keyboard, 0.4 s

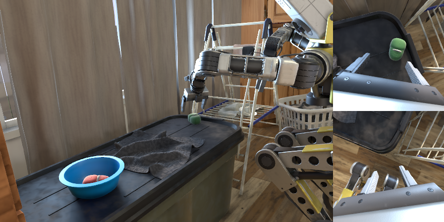R 427 281 1265, -26 97 2, 9 0 100, 59. L 111 378 1335, -15 88 45, 95 0 31, 101. Camera 917, -2 28 96, 100 7 0

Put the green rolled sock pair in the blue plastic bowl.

L> d17 f2 w24 e3
